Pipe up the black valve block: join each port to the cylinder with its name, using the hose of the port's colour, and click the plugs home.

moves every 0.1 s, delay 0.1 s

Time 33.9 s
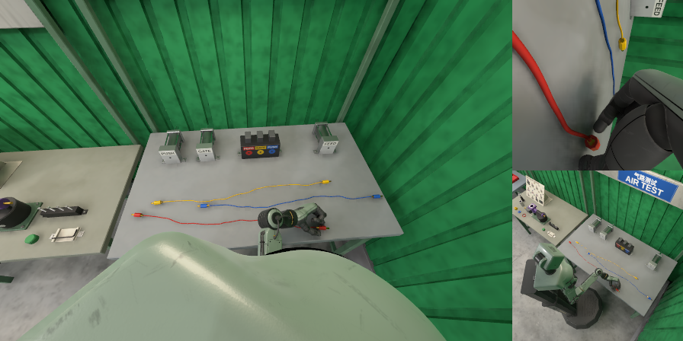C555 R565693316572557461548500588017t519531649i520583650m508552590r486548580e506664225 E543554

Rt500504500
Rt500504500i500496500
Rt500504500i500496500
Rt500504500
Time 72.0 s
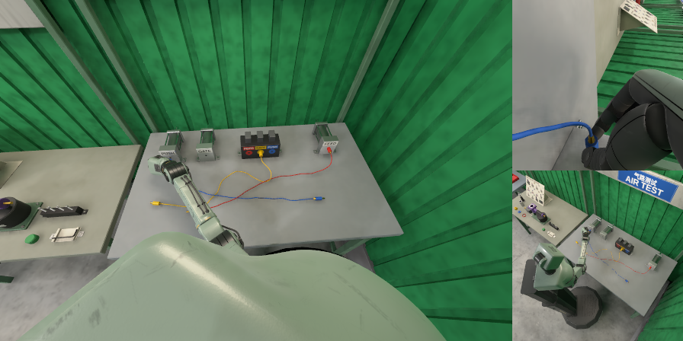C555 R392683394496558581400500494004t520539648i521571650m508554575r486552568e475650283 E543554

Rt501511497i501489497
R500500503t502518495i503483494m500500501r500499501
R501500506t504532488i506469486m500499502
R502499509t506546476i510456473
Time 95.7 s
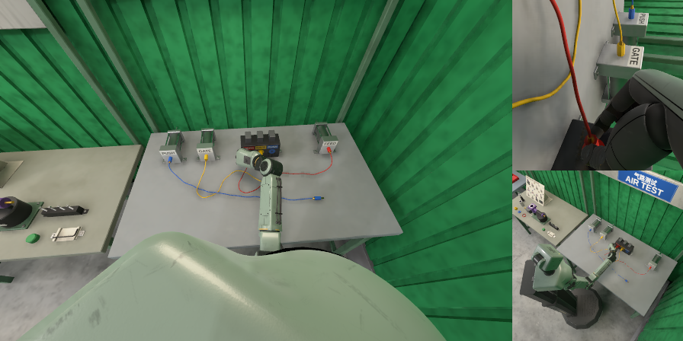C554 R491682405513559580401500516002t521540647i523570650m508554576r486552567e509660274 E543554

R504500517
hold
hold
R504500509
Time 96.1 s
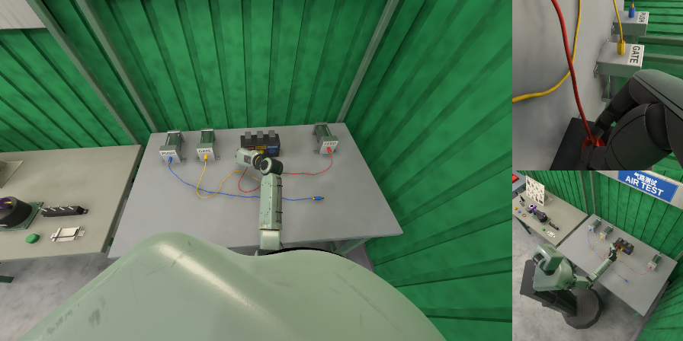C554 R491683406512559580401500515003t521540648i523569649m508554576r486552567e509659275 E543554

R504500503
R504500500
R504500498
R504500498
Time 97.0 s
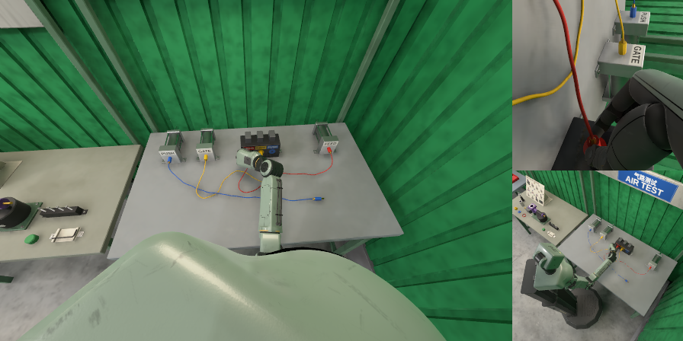C555 R492683403513558580401500516002t517541647i522571650m508554576r486552567e509660271 E543554

R502499497t500499500i500501500
R501499497
Ri500500499
Rt501499499i500499499
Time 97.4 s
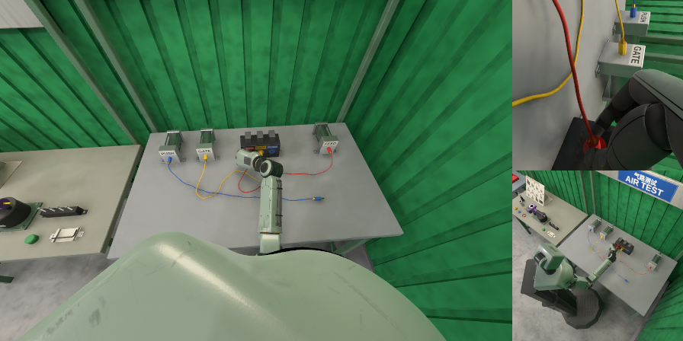C555 R491683403514558580401500516005t516540647i522575650m508554576r486552567e509660271 E543554

Rt501497499i500501499
Rt501492500i499505499m500499503r500498503
Rt502491502i498509500m500500507r500497507
Ri498507500m500500507r500497508
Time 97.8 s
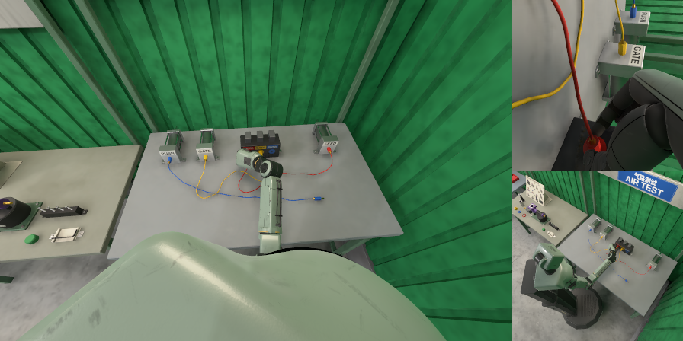C555 R492683403514558580401500517014t518533647i521579649m508553579r486550570e509660270 E543554

R500498499t501497501i499503500m500499505r500498508
R500492494i500499500m499500503r500499506
R502485487500501500500t501501500m499500503r500500504
R505477479500504500500
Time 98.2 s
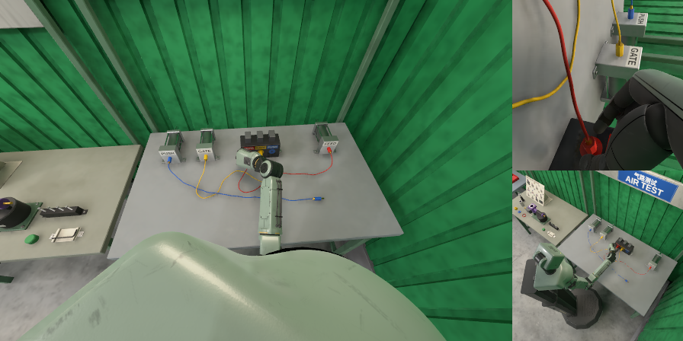C555 R492679400514558580401500517018t519530648i520582650m508553585r486548579e509661268 E543554

R509474473500508500500m500500503
R521478469500513500500
R533485468500517500500m500500502
R540494471500521500500m500500502
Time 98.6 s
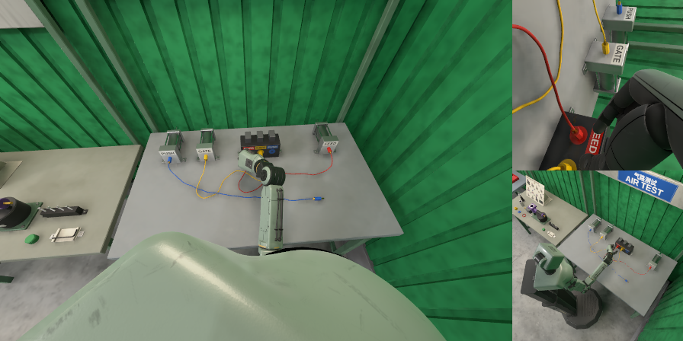C555 R501670387528558576406500535017t519531648i520582650m508553587r486548579e509664256 E543554

R543500474500523500500
R543503476500524500500
R543503476501525499500m500500501
R543503477501525499500
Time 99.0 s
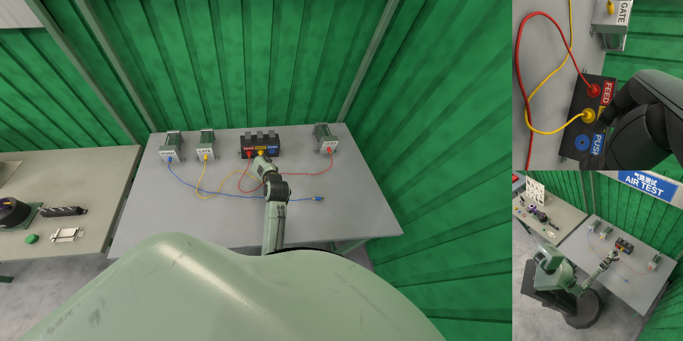C555 R521670375553558562424500565017t520531648i520582650m508553589r486548579e507665243 E543554

R543503477500525499500
R543503477500525499500
R543503478500525499500
R544503478500525499500
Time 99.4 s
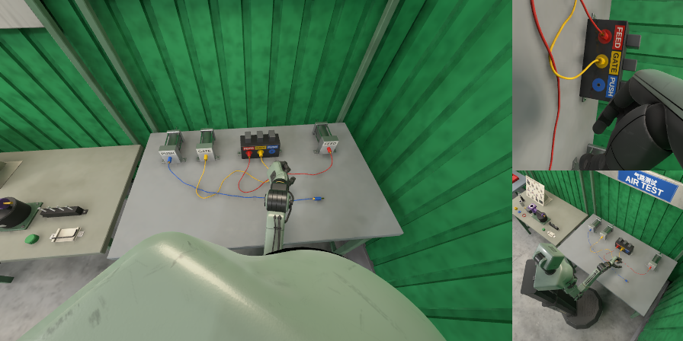C555 R540672364571558539452499588017t520531648i520582650m508553589r486548579e507665236 E543554

R545503477500524499500
R546506476499523499500
R545510477499521499500
R535518483500517499500
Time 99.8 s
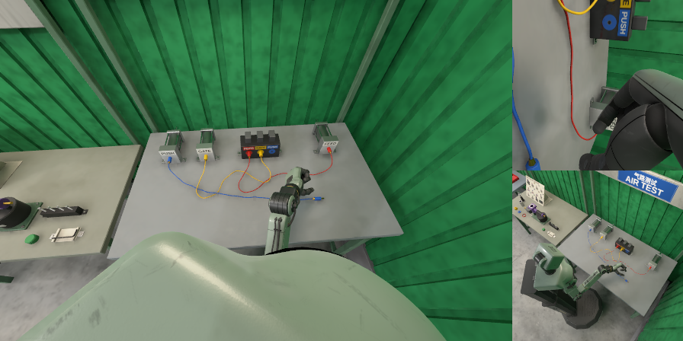C555 R560674352580558513484500599017t520531648i520582650m508553589r486548579e506665236 E543554

R523527489500513499500
R512527494500508499500
R505522498
R501515500
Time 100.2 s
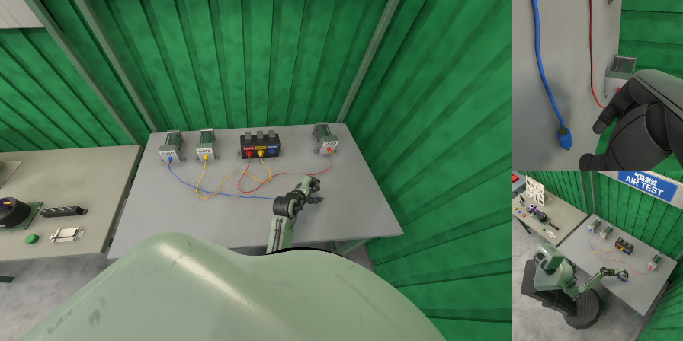C555 R567685349582557503497500600017t520531648i520582650m508553589r486548579e506665234 E543554

R500509500
hold
hold
hold
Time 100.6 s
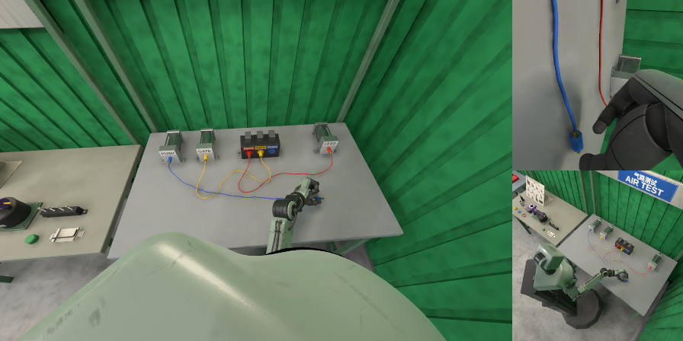C555 R567687349582557503497500600017t520531648i520582650m508553589r486548579e506665234 E543554

R500507500t500503500i500498500
R501514500499501500500t500504500i500496500
R501515500
R500512501t500504500i500496500
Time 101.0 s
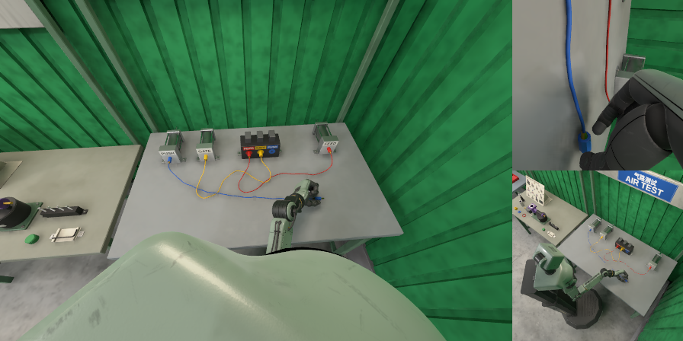C555 R567691349582557502498501600012t520534648i520579650m508553589r486548579e506665234 E543554

R499507500t500503500i501496500
Rt500503500i501496500
Rt500503500i501496500
Rt499503500i500495500
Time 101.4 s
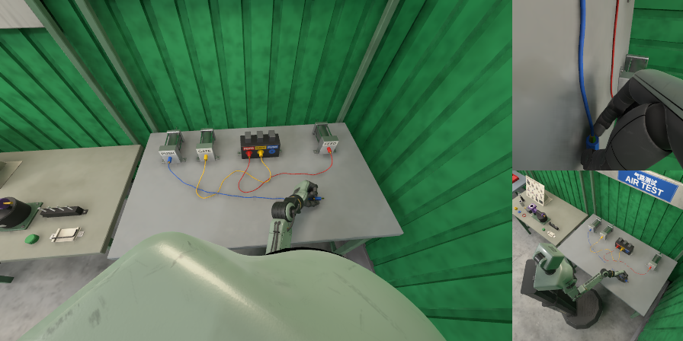C555 R567693349582557502497500600007t520538648i521576650m508553589r486548579e506665234 E543554

Rt499503500i500495500
Rt500503500i501494500
Rt501500500i500497499
Rt501506498i501492497m500500499r500500499
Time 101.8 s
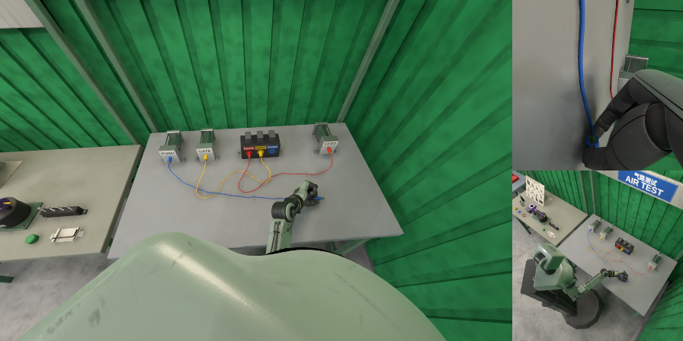C555 R567693349582557502497500600004t519539649i521574651m508553589r486548579e506665234 E543554

Rt501512496i502486495m500500496r500500496
Rt501516495i503483495
R500499500m500500496r500500496
R500491500500499500500i503484495m500500496r500500497
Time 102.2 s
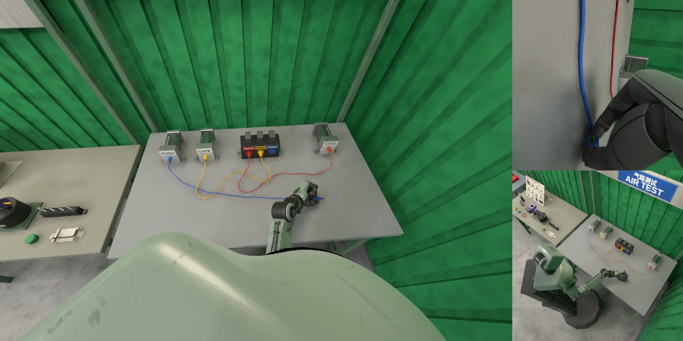C555 R567693349582557502497500600002t519541648i521572650m508553586r486549575e506665234 E543554

R498480501500496500500t501513496i502487495m500500496r500500497
R491474505500489501500t501508498i501492497m500500496r500501497
R484473510500482501500t501507498i500494498m500500496r500501497
R479479514500478500500i501493498r500501497
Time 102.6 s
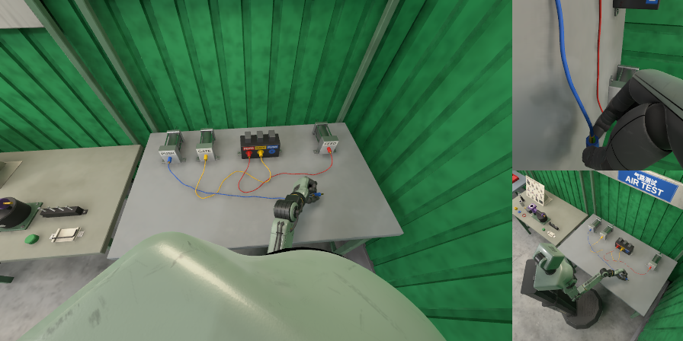C555 R563683352580558515481500598003t519540648i521572650m508553581r486549572e505664233 E543554

R476486517500476500500t501509497i501491497m500500497r500501497
R476491517500476500500t501512497i502488496m500500497
R478494516500476500500t501513496i502486495m500501497r500501498
R478497516501476500500t502515495i503485495r500502498
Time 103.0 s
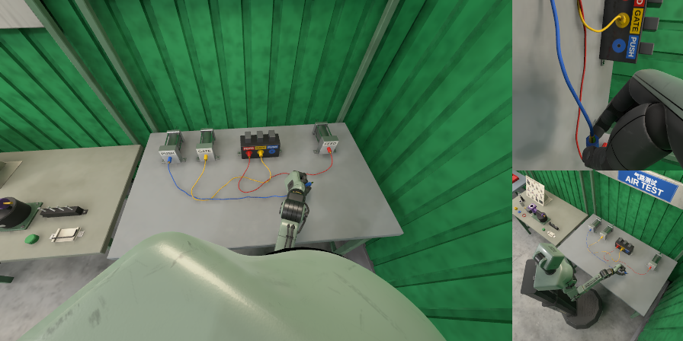C555 R552678360570558542448501585003t519540648i521572650m508554577r486550568e505664233 E543554

R478498516501476501500t502516495i503484495
R478498516500475501500
R478498518500473501500
R476497521500470501500
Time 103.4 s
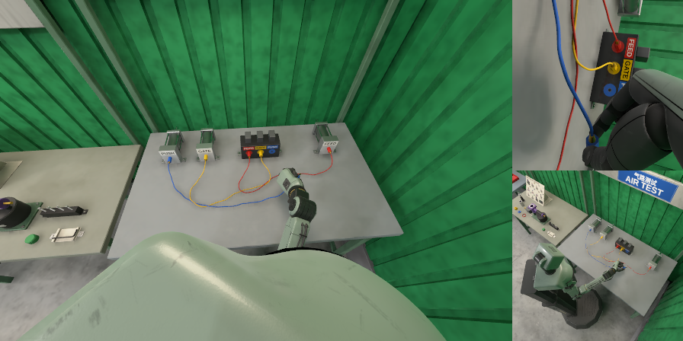C555 R542677368549557565420500560003t520541648i522572650m508554576r486552567e507665239 E543554

R473497523500468501500
R472497527500467500500
R474497530499469500500
R478498532499473501500
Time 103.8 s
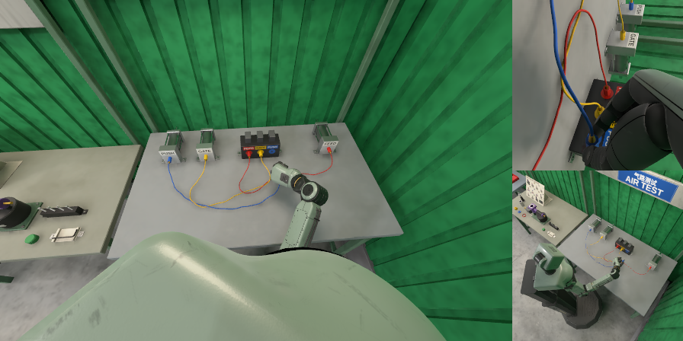C555 R528676380515557581402501517003t520541648i522572650m508554576r486552567e515663257 E543554

R483499531499478501500
R490499527499486501500
R495498521500493501500
R497499513500497500500
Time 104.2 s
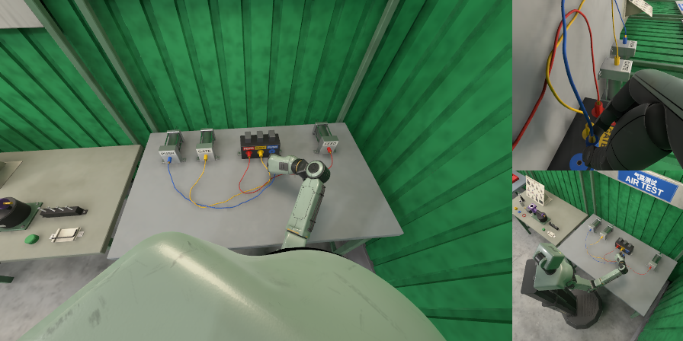C555 R523675392495557582400500495003t520541648i522572650m508554576r486552567e522658273 E543554

R499500507t502513497i501487496
R500500503t502508498i500492497
R500500501t502506499i500493498
hold
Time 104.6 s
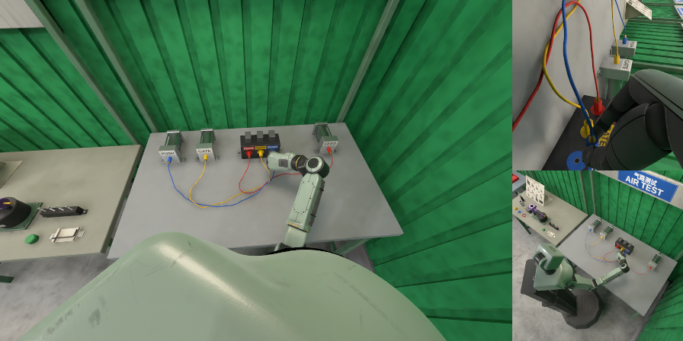C555 R522675394495558582400500494004t520540648i521572650m508554576r486552567e522657275 E543554

Ri501493498
R500501501
R500506504
R499511507
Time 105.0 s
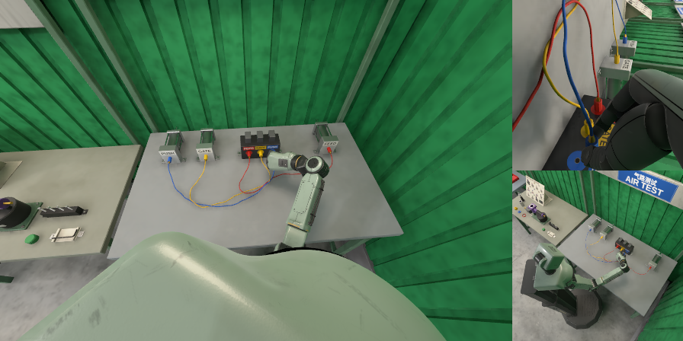C555 R522676395495558582400500494004t521540649i521572650m508554576r486552567e523657276 E543554

R499513508
R499512508
R499509507
R500506507
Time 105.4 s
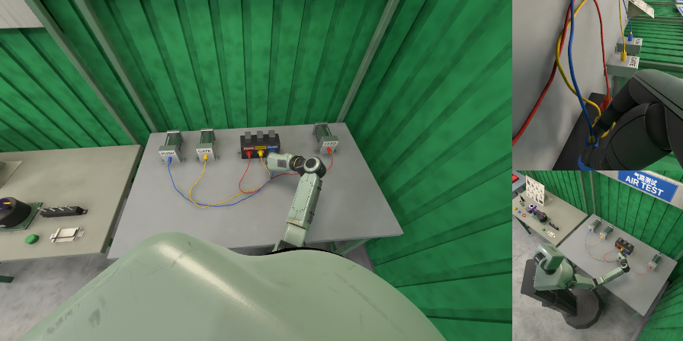C555 R522682398495558582400500494004t521540649i521572650m508554576r486552567e523656278 E543554

R500504506
R499502506
R499500506
R500499506t500507497
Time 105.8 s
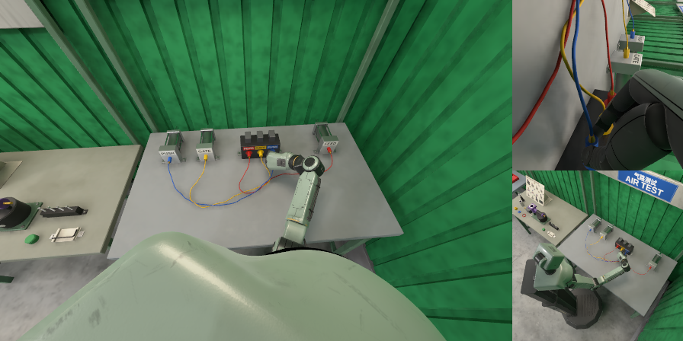C555 R522683401495558582400500494004t521540649i521572650m508554576r486552567e523655280 E543554

R500499506
R500500505
R500500503
Rt500508498i501493498
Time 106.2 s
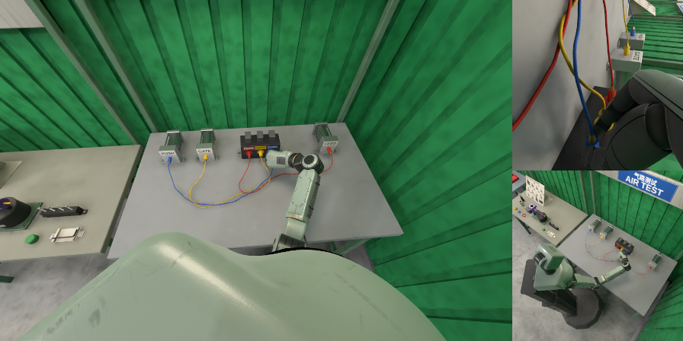C555 R522683403495558582400500494004t520540648i521572650m508554576r486552567e524655282 E543554

Rt500510498i501491498
Rt501511497i502489497
Rt501517495i503483494m500500501r500499501
R501500505t503531488i506469486m500499502r500499502
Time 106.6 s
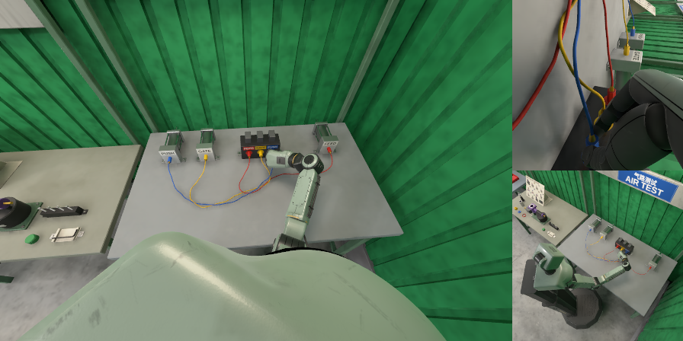C555 R522683403495558582400500494003t520541648i521572650m508554576r486552567e524654282 E543554

R501500509t506546476i510455474
R501499511m500499500
R502499513t506546475i510455473m500501499r500500499
R502499513
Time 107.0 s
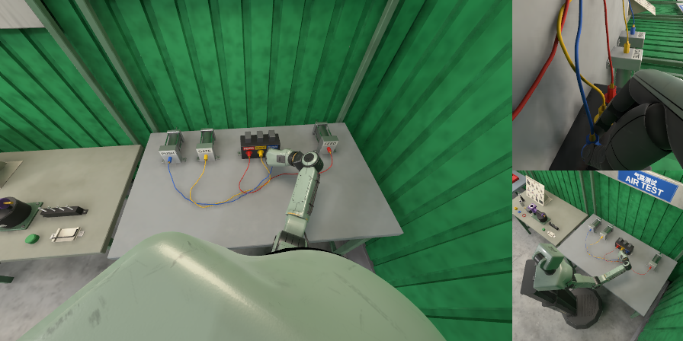C554 R522683406494558581400500493001t521543647i521572650m508553577r486551569e524653285 E543554

R502499515501501500500t505544476m500501499
R502499517
R502500518
hold
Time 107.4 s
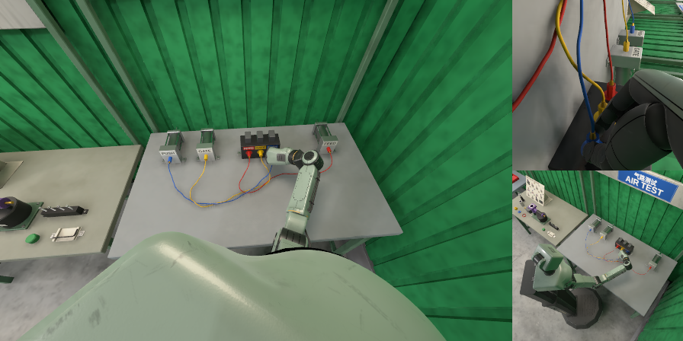C554 R522683408494558581400499493000t522544647i522574650m508554576r486551568e525652288 E543554

hold
R501500508
R502500504
R502500500
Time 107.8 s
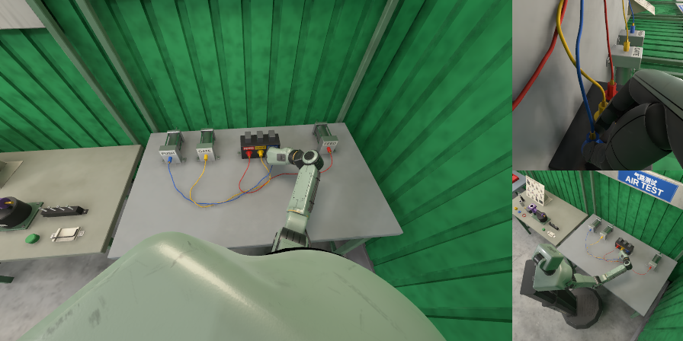C554 R522683407494558581400500493000t521545647i522574650m508554576r486551568e525653286 E543554

R502500498
R502500498
hold
hold
R501499498t503523491i505474490
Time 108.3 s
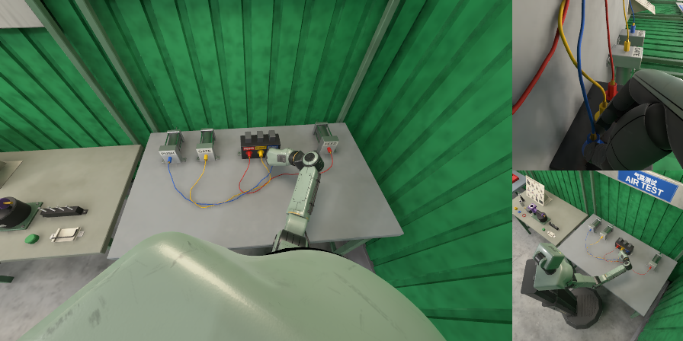C555 R522683406495558582400500494000t520545647i521574650m508554576r486551568e525653285 E543554

R500499497t501500500i500499500
Rt500499500i499501500
R499500496i499501500
Rt500500499i499500499
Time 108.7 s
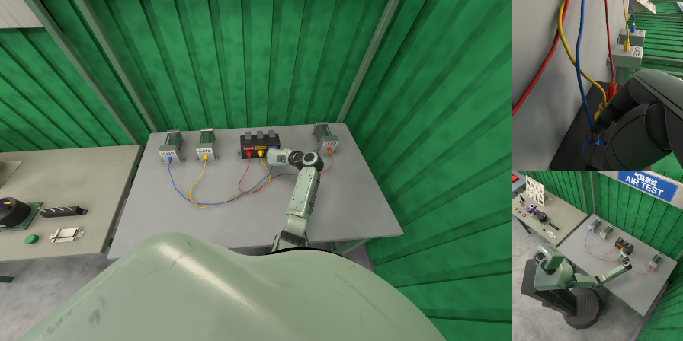C555 R522683406495557582400500494004t519542647i521576650m508554576r486551568e524653284 E543554

Ri500500499
Rt501496499i499504499m500500501r500500501
Rt500489501i498509500m500501504r500498506
Rt501488501i499507500m500498508r500497508
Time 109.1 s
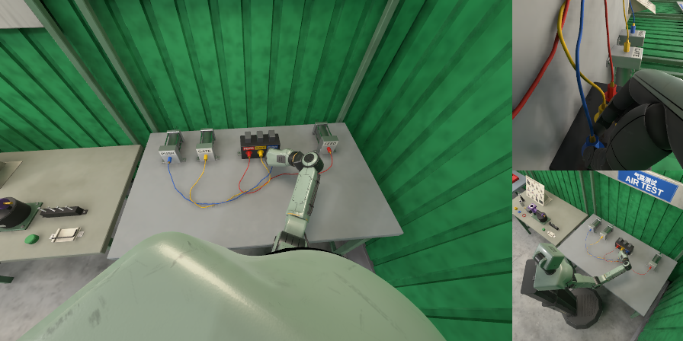C555 R522683405495557582400500494007t520539647i521578649m508554577r486551568e524654284 E543554

R500498499t500493502m500496507r500497508
R500491493i500499500m500499507r500499506
R501483486m500500506r500500504
R502474477m500502504
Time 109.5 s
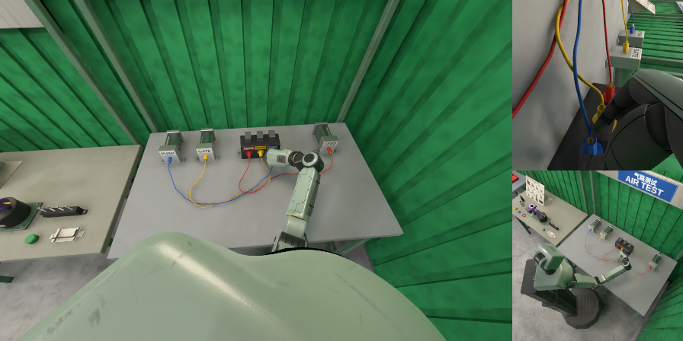C555 R522680403495558582400500494018t520530649i520583650m508552585r487548578e524655281 E543554

R502467470m500500503
R502461463
R503459459
R503463462
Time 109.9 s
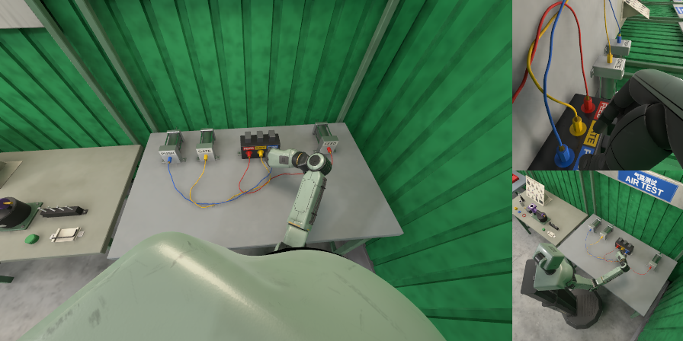C555 R523664389495557582400500494018t520530649i520583650m508552589r486548579e522658273 E543554

R503469467
R502477474
R501484482
R500490489
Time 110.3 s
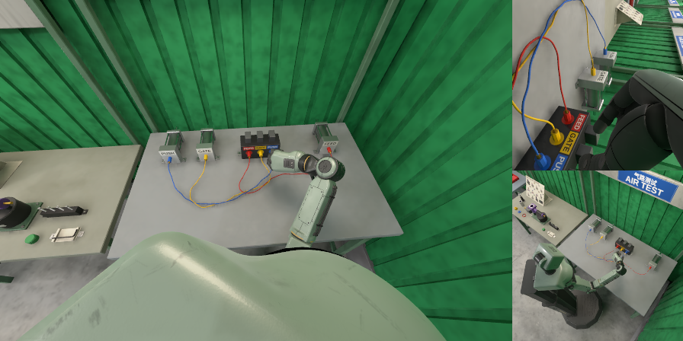C555 R524652375495557582400500494018t520530649i520583650m508552589r486548579e522660268 E543554

R501494494
hold
R500499500
hold
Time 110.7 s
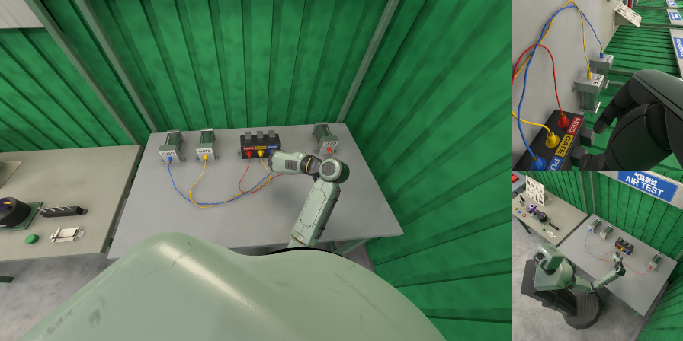C555 R524650373495557582400500494018t520530649i520583650m508552589r486548579e522660268 E543554

hold
hold
hold
hold
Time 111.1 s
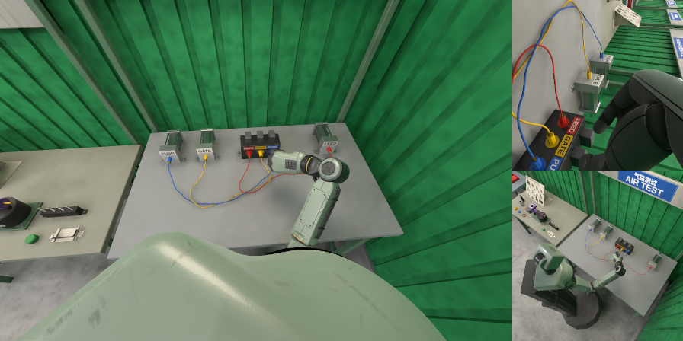C555 R524650373495557582400500494018t520530649i520583650m508552589r486548579e522660268 E543554

hold
hold
hold
hold
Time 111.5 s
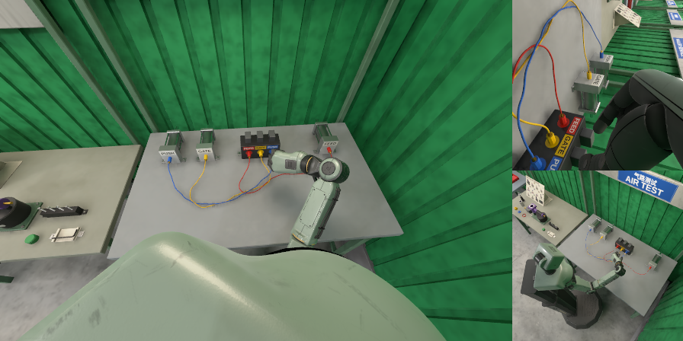C555 R524650373495557582400500494018t520530649i520583650m508552589r486548579e522660268 E543554

done
